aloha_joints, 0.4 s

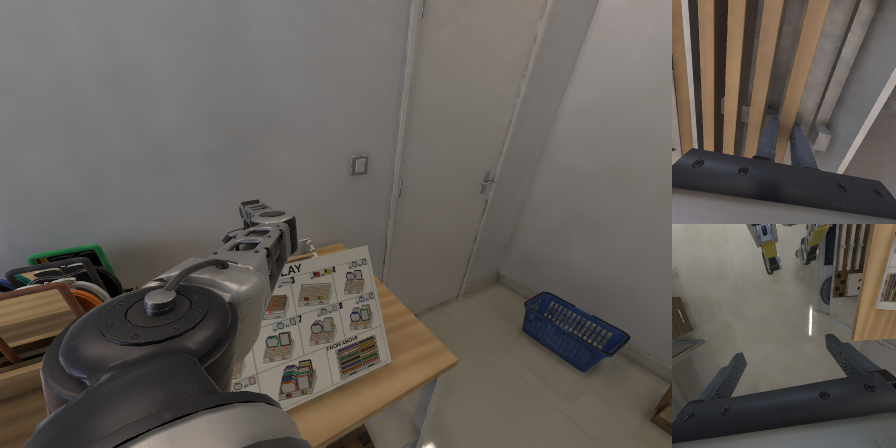R joints 127 37 -90 113 -54 98 -102, 324 -110 404, 0 0 -100, 0 100 0, 110. L joints 74 50 104 36 94 81 82, 248 747 101, 0 0 -100, 18 98 0, 18. Torso joints 476. Base. Head 55 25. Camera 93 76 562, 52 74 -42, 82 -57 0
[1.300, 0.879, 1.823, 0.627, 1.639, 1.406, 1.431, 0.16, 2.215, 0.642, -1.577, 1.964, -0.944, 1.712, -1.775, 1.00, 0.476, 0.000, 0.000, 0.000, 0.961, 0.436]

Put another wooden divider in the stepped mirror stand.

[1.291, 0.885, 1.829, 0.615, 1.640, 1.403, 1.435, 0.30, 2.216, 0.642, -1.577, 1.964, -0.944, 1.712, -1.775, 1.00, 0.476, 0.000, 0.000, 0.000, 0.960, 0.436]
